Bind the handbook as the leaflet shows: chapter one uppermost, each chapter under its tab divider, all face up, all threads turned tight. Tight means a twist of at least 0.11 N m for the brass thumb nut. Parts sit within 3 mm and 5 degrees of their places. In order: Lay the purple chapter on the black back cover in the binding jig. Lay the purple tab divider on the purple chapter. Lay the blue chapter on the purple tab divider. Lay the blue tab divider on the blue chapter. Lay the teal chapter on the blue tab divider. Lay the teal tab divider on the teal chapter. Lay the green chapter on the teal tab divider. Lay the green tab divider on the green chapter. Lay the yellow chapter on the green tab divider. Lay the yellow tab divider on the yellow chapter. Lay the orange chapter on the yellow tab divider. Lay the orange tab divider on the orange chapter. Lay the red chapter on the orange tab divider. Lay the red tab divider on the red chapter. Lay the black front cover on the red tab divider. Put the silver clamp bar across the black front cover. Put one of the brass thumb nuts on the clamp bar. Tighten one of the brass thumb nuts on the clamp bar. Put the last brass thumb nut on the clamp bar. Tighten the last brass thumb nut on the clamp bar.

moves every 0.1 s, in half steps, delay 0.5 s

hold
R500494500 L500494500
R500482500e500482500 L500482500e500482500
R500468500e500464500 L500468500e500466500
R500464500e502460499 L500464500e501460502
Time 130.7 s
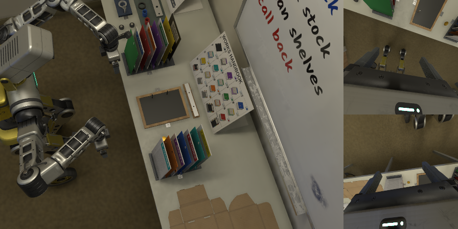C569 R454910361500600500466500594110e406844308 L463889449500600500534500406110e409847495

R500474500e502472499 L500474500e501472502
R500488500 L500488500
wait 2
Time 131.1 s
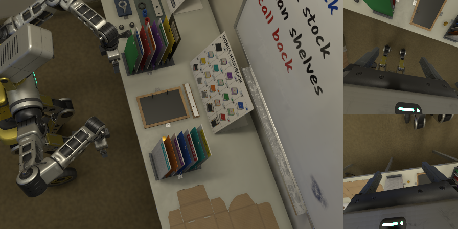C569 R454906361500600500466500594110e406840308 L463885449500600500534500406110e409843495

hold
hold
B501500499
B509500490
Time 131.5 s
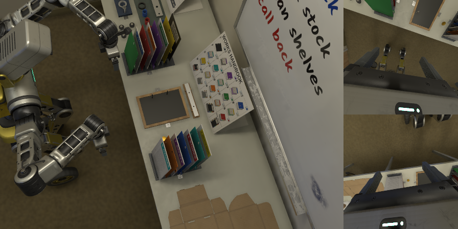C569 R454902361500600500466500594110e406837308 L463882449500600500534500406110e409840495

B523500476
L504502499 B538499460
R504502499 B549497448
L503502498 B557497440
B559497437
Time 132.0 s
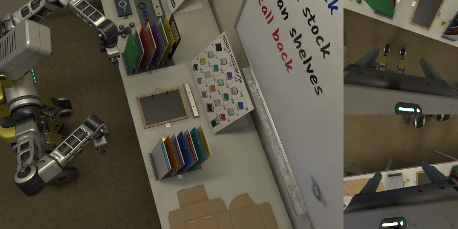C569 R454902361500600500467500594110e406837308 L464882448500600500533500406110e411840495

L502500499 B557497439
B550497446
B539498458
B525499472
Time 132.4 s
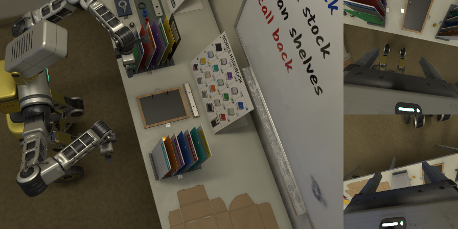C569 R464902352500600500481500598110e409837307 L487882438500600500519500402110e441840492

B510500487
R498498501 L495498504 B502500487
B501500473
R499500498 L499500498 B503500456
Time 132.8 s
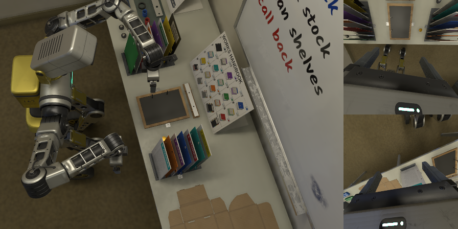C569 R474902342500600500497500600110e412837306 L510882422500600500503500400110e473840483

B505500450
L500500497 B505500456
B503500472
R501500502
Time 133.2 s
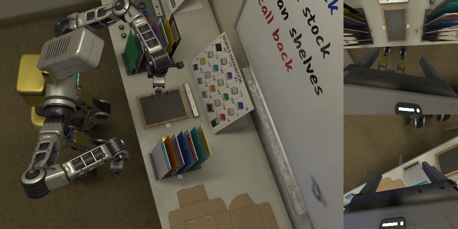C569 R472902338500600500503500600110e408837305 L512882416500600500497500400110e479840479

R501500502 L501500504
R501500502
hold
L499500498
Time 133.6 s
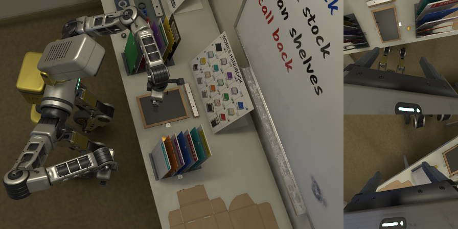C569 R462902329500600500515500599110e395837305 L512882402500600500485500401110e487840468

hold
hold
hold
R525508484495510479497 L479512485484514512495
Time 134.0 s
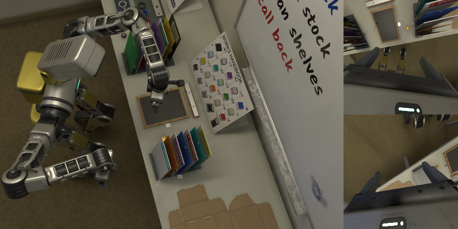C569 R462902329500600500515500599110e395837305 L512882402500600500485500401110e487840469

R548516468491518460494 L458524473467528526489
R559518462489522451500 L449526468457530533500
R561516461488522449496 L450518462455526533494
R561512465491518447500 L454508457450514534500
R563508471496514446494 L458496452445502537493
R567502483502506444500 L472480448446486542500e517568534
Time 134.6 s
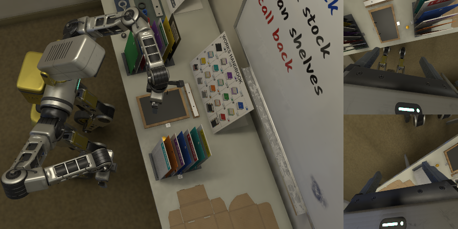C569 R466903327510599497520501598104e392839304 L509884400494600492479491403099e490844472

R566500496508500443494 L490468445450474546494e511562532
R557508508513494446500 L512460445453460551500e506560533
R546520516514490455493 L532456449458448558494
R532540521514492465500 L557452459465440565500
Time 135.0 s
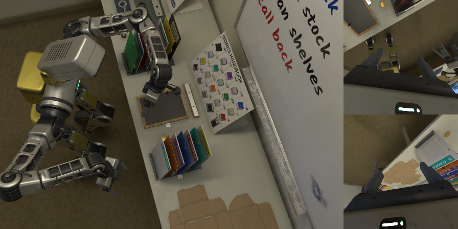C569 R479907319544589487533497594094e387843303 L499887392468587462472453417086e495858480

R519560523511494475492 L575454468470436571494
R506580525505496486500 L591462479474434576500
R498596524497500492492 L601470493474434580495
R493604532490504493500 L611478506474436583500
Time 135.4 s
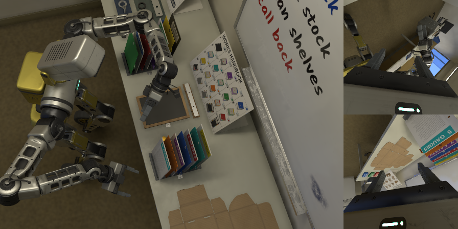C569 R492908319575566493528478594081e385854299 L498880380457552426511422438074e497870486

R494600546481502491492 L615488515475440585495
R501584569473496483500 L613502527475444588500
R506564587466492473492 L613512539472444587496
R515540603457486462500 L610526549470446588500
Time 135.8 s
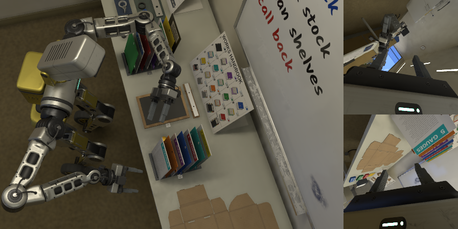C569 R495922324584554500520469593065e389868295 L515871374481516403573436475063e496878492

R521520614450482452493 L606536554467446588496
R519502625443480442500 L596548561465446587500e497488510
R511488635440480437494 L587562568463448586495
R501480640435486434500e565612586 L576576574463448586500
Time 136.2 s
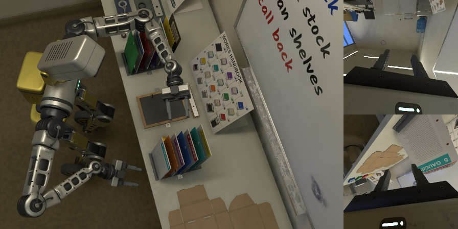C569 R495942336589544493516481597049e405888292 L539869378521497402598493521054e495879497

R489478641433492432495e562596596 L566584573462446587496
R478478637436498433500e553582600 L547594572461446585500
R470484628439506436497e541568601 L530604572462446584496
R465494615442516441500e533558600 L511610569465446585500
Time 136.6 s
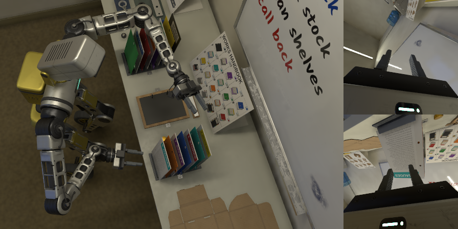C569 R498946361600506496503516599036e420917304 L561878391558501419566559548045e495877499

R462502604447522444496e524548598 L494616566465444585495
R462506597450526448500e518538596 L473616559468444585500
R463506589455526451500e513528587 L456612552469444587496
R473506562469518468500e509516557 L435606540473446589500
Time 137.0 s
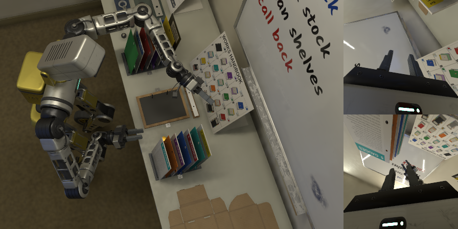C569 R495941390591459508518556581028e432935325 L573897406578525443497593537037e494879500

R487504529484510485500 L417602528476448589495
R497500510 L407586518481452586500
L405568512483456582500
L408544503487462574500
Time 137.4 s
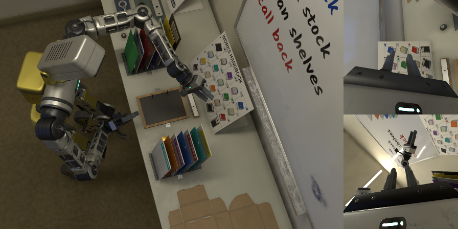C569 R487942412570430516555567550024e436943345 L570921420570562463434575499028e494883501

L409526497492470567495
L411514493494474564500e501510492
L413510492494476564497e498512497
L415508492495476561500
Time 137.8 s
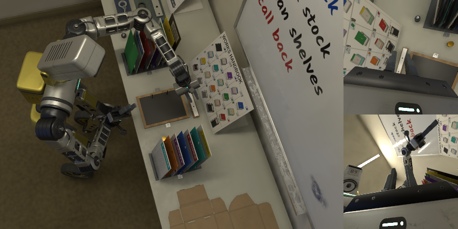C569 R484942418562424519566564539024e436944349 L553941426532590470411519459023e493889501

L425504492494478554500
L454502494496488532500
L483500497498496514500
L497500500
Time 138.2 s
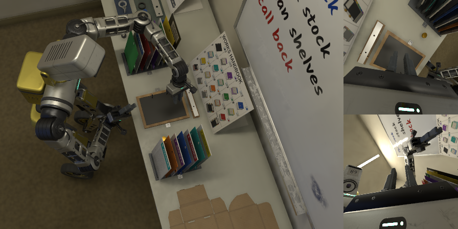C569 R484942418563425520566565539024e436944349 L533947426493594467425473439015e493892500

hold
hold
L509470469491506487500
L519438437482510476500
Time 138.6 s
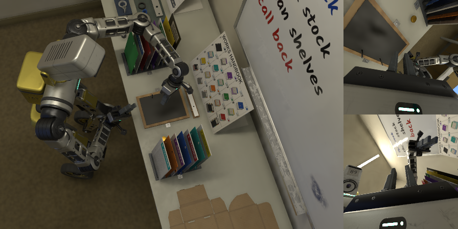C569 R484942418563425520566565539024e436944349 L520948424468587462445450433015e492896501

L521424423480512470500
L523430426479512468500
L521438433478514469500e511480477
L519448437479512471500e507484483
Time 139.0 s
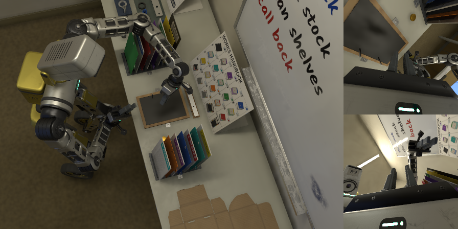C569 R484942418563425520566565539024e436944349 L520947424468586461445450433015e492895500

L518458443479512471500e503494488
L516464447478512469500e503500488
L515468449478512469500
L514470451477512472500
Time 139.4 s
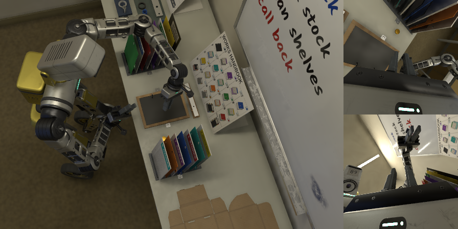C569 R484942418563425519566565539024e436944349 L525932408483585450429455446015e495891495

L516474447478512474500
L515480442482510476500
L514492445487508482500
L512500452492504489500
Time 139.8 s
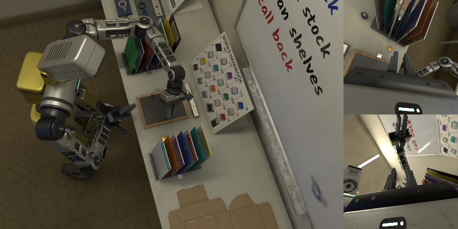C569 R484942418563425520566565539024e436944349 L528923396496579439415465460015e496890492

L507502473
L503502490499500498500
hold
hold
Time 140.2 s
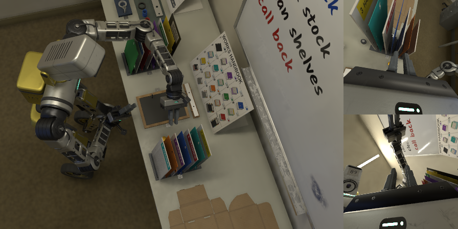C569 R484942418563425520566565539024e436944349 L532918384504569428407476472015e496892486

R500502500 L499512491
R501502502 L499524481
L500530476
L500530476
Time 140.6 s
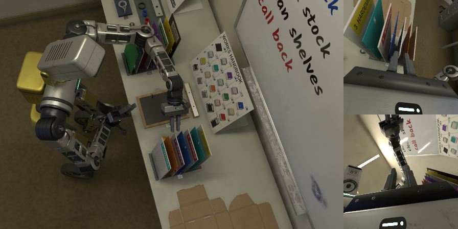C569 R484942418563425520566565539024e436944349 L533919379506567426406479474015e496893483

L501532477
L499528478
L501518487
Le500498497
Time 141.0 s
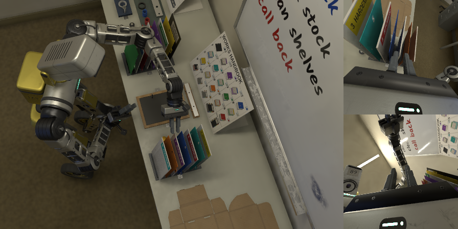C569 R484943419563425520566565539024e436944349 L533922377506567426406479474015e496895480

hold
L500498500500500500485
hold
L500500500
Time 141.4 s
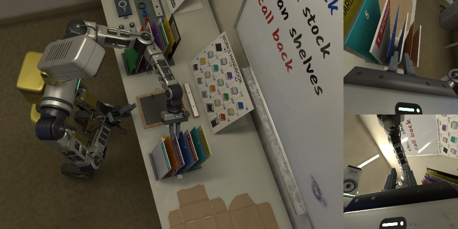C569 R484943419563425519566565539024e436944349 L533928372505567426406479474015e496897476

hold
L500496503
L503470515
L503444532
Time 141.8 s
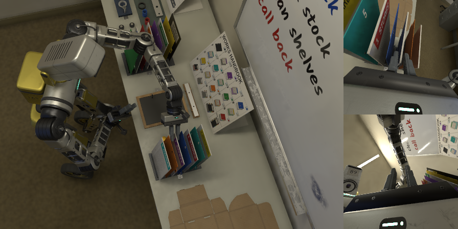C569 R484943419563425520566565539024e436944349 L533928372505567426406479474004e496897476

L496440560
L485456582e495482582
L482464597e486486597
L478468602e477490601
L475472605
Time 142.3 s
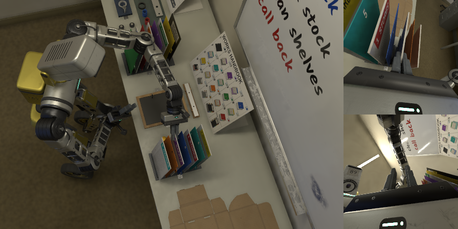C569 R484943418563425519566565539024e437944349 L533924374506568427406479473004e496894479

L476474604500500503500
L476474596497498510500
L472474587497494517500
L470476578497492527500
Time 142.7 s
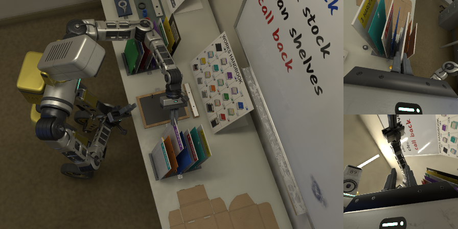C569 R484943419563425520566565539024e437944349 L531915392506567426406479473004e494891498

L470476571496490532500
L471476568494488536500e462488553
L471476568494486536500
L471476566494486536500
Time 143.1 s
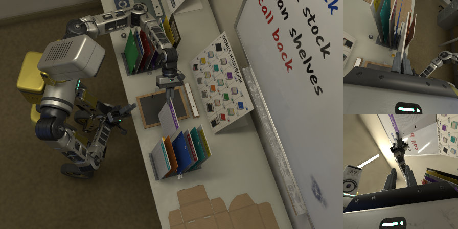C569 R484943419563425520566565539024e436944349 L525909413504567426407475472004e486890515

L473478562496488535500
L480484544496492525500
L490492524498496514500
L496496508
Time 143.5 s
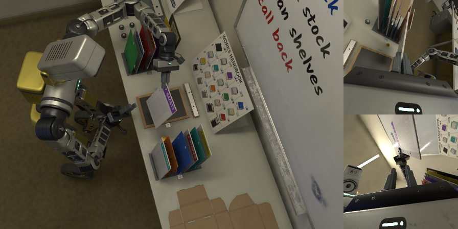C569 R484943419563425520566565539024e436944349 L519904428495565424419453466004e478888526

hold
hold
hold
R515482504500500500495
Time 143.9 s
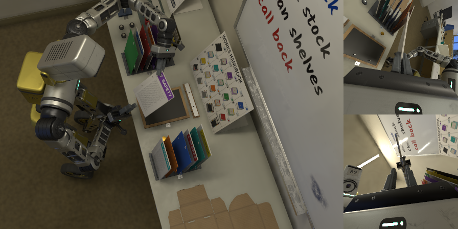C569 R484943419563425520566565539024e437944349 L514900440487560421433436462004e472887532

R529464509500500500490 L500500500
R537456510
R534460510
R522474506
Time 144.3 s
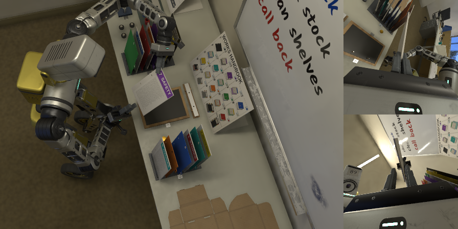C569 R484943419563425520566565539024e437944349 L513900440487560421434436461004e472887532

hold
hold
R500500500500500500486
hold
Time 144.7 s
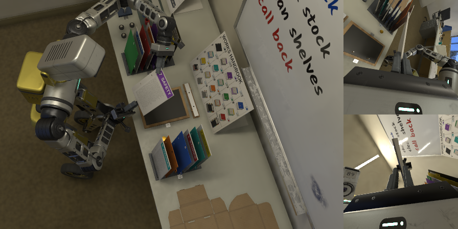C569 R491934420563425519566565539014e441942348 L514900440487560421434436462004e472887532

hold
hold
L500500500500500500511
hold
hold
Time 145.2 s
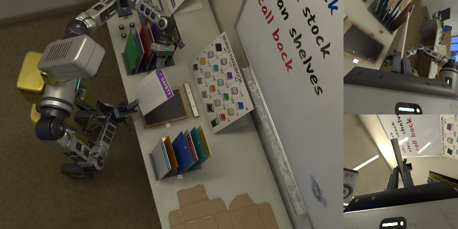C569 R492933421563425519566565539004e441942348 L514900440487560421434436461004e472887532

hold
L502494506
L511470532
R500502500498500501500 L521446556
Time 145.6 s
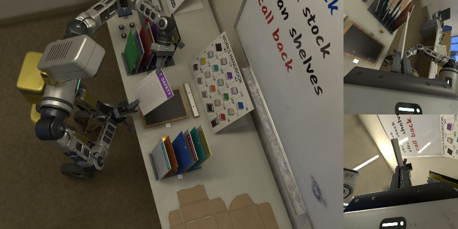C569 R492933421563425520566565539003e441942348 L514900440487561421434436461015e472887532

R506514501494502512500 L516464543504500502500
R513526501488504524500 L507500513508500504500
R514534499485504531500 L504546482515502507500
R514538499483504532500 L504578465521502509500
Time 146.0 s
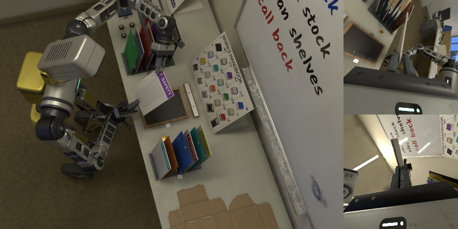C569 R492933421563425519566565539003e441942348 L515897443487560421434436461015e471886533

R514540499482504533500 L505598456525502511500e536512464
R516540498483504535500 L507602455525502511500
R513540498483504535500 L507602455527502510500
R512540499483504532500e490494483 L506604454528502512500
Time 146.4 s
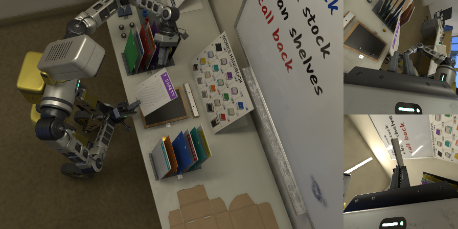C569 R494938421574437524556577532003e439942344 L517896447485564425435436458015e473885532

R512540496483504532500 L507604455528500512500
R513540498485504533500 L507602455527500510500
R510540497483504535500 L507602455527502510500
R510538497483504532500 L507594458524502510500
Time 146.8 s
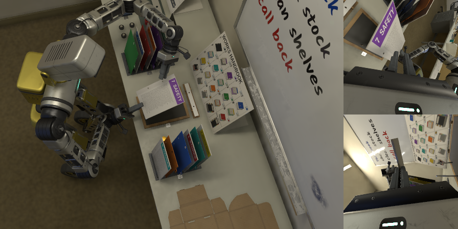C569 R497947421588462528534592519003e435942340 L518918438478576439440440447015e481889522

R508532497486502525500 L503562473516500505500
R506522498490502517500 L500524490507500503500
R502510499 L502504499
R500502500500500503500
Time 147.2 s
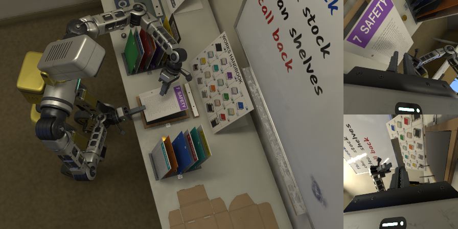C569 R500956420595489528510599506003e433942337 L520940428470584455444447436015e489894507

hold
hold
R498498514 L500474530492508489500
R493500527 L498450558482516479500e474476576
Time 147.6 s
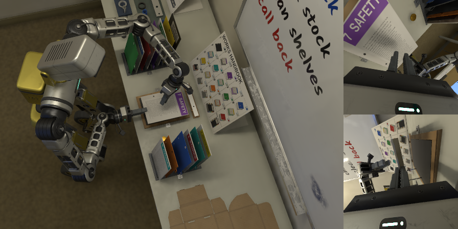C569 R501961420596504527496600499003e432942337 L520948424467586462446450433015e492897500

R491506529 L498438576477520475500
R495514516 L497440571477520475500
R499520506 L498440568480520475500
R498524501 L499440570480520475500
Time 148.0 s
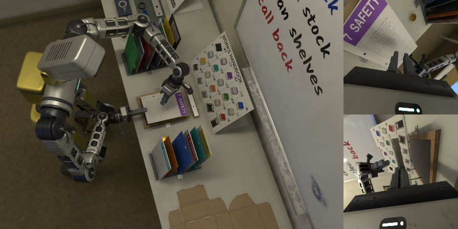C569 R501961421596505527495600499003e432942337 L520946426469587461443450435015e491896503

R500532500 L497438571478520476500
R500536500e504502509 L496440570478520476500
R500536500 L496440570478520476500
R500532500 L497442571479520478500
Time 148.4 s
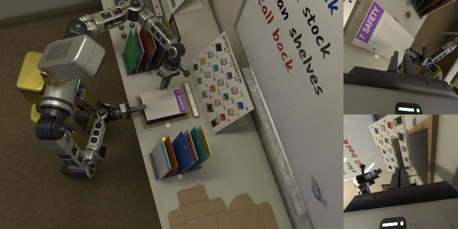C569 R500963425596504527496600499003e432944341 L520933442479584451425454453015e482891521

R500522500 L496450577482516479500
R500508500 L494460584484510482500
R500500500 L490472591487502485500
L489482597489498488500
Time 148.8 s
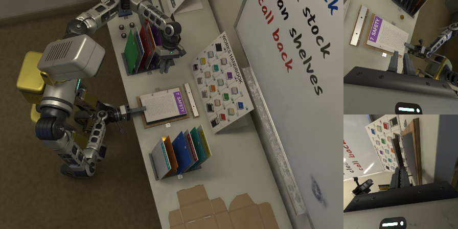C569 R500971425596504527496600499003e432944343 L519920457486579440412463472015e470888533

L486492604493494490500
L486500607495490494500
L486502607496488495500
L485504605495488496500
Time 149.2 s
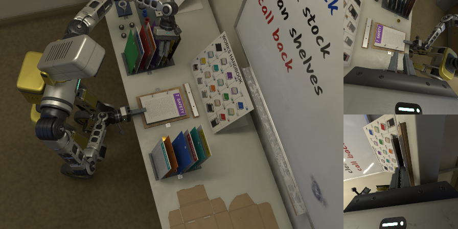C569 R500974425596505527495600499003e432945344 L518911475492573432405473482015e458885542

L483510599496492495500
L479516587498496497500
L482514560
L490510534
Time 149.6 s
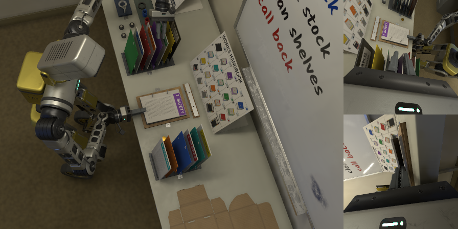C569 R500974425596505527495600499003e432945344 L515910497501569428405478477015e444879548

L495506514
hold
L500500500
hold
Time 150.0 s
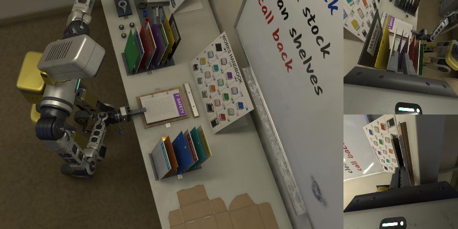C569 R500974425596505527495600499003e432945344 L511913515505568426406479474015e436876550

L502504499
L498522497500498500500
L492542496
L489550495
L491546494
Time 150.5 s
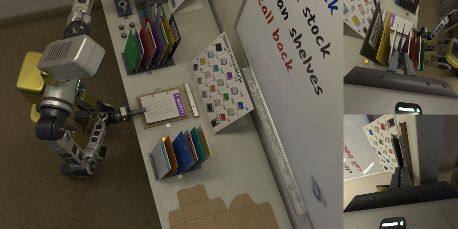C569 R500974425596505527495600499003e432945344 L510913517505568427406479474015e436875550

L495528496
L496512498
hold
R500500500500500497510 L500500500500500500485
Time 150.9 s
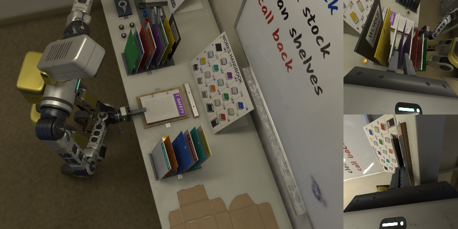C569 R500974425596505527495600499003e432945344 L509921516506568427406479474015e435875550

R500500500500500497508
L500498500
hold
R498502497 L502494499
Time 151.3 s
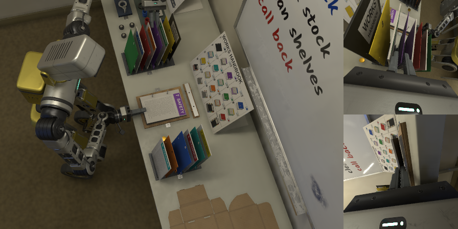C569 R500974425596505527495600499003e432945344 L508924515506568427406479473015e434875550

R485502483 L511472487
R473498470 L520448473
R476486473504498492500 L526450444
R485474486510498483503 L528468420
